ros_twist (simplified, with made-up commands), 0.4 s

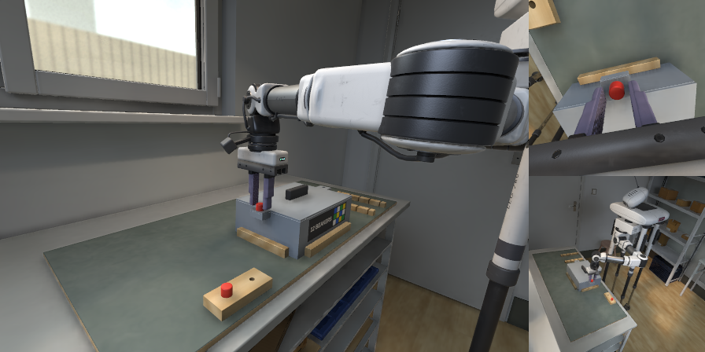R 664 105 124, 0 0 -100, 96 -29 0, 30. Base. Camera 423 621 315, 40 -89 -22, -91 -42 4

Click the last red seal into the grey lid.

twist: {linear: {x: -0.017, y: 0.094, z: 0.076}, angular: {x: 0.00, y: 0.00, z: -0.08}}
gripper: {position: 0.034}
cmd_vel: {linear: {x: 0.000, y: 0.000}, angular: {z: 0.000}}
